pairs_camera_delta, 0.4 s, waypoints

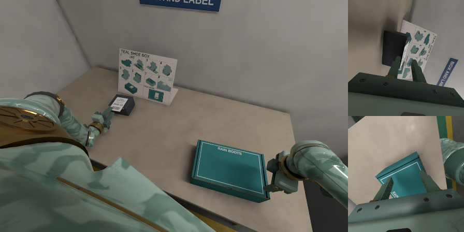R 346 224 503, 6 57 82, -51 72 -47, 72. L -367 -27 812, 22 -64 73, 3 -75 -66, 30. Base. Head 35 50. Camera 1473, 0 -64 -77

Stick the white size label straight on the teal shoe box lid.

R: position x=+0 y=+0 z=+0 | L: position x=+5 y=-13 z=+16 rotation rx=-0.1 ry=-0.1 rz=-0.1 | base forward=+0 left=+0 turn_left=+0.0
